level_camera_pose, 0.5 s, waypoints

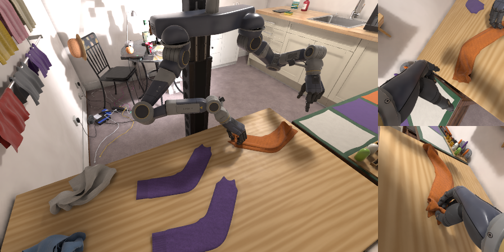R 216 653 618, 5 100 -1, 96 -5 -26, 14, tips 16 35 122, 21 64 124, 4 66 124, -12 64 122, -28 66 109. L 560 525 734, 0 100 0, 9 0 100, 70, tips 15 12 123, 15 -103 125, 6 -43 74, -10 -40 66, -22 -39 60. Base. Camera 1449, -2 67 74, 100 3 0
R554663405505600499596495474014t500500500i500500500m500500500r500500500l500500500 L640631433500600500509500600070t500500500i500500500m500500500r500500500l500500500 B500500500

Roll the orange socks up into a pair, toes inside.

R555663404505600499596495474005t500505500i500496500m500496500r500496500l500496500 Li500497499
